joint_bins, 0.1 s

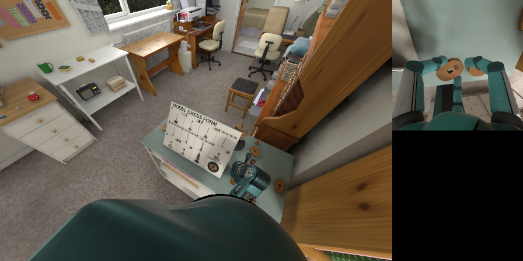R joints 14 0 130 31 -107 118, 390 -41 843, 10 -18 -98, -51 -85 10, 44, tips 0 -32 152, 22 12 151, -28 16 152. Torso joints 644. Base. Head 32 52. Camera 94 40 1532, 52 32 -79, 53 -85 0

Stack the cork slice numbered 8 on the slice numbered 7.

128 137 123 127 127 139 50 128 128 128 128 128 128 128 128 128 128 128 128 128 128 128
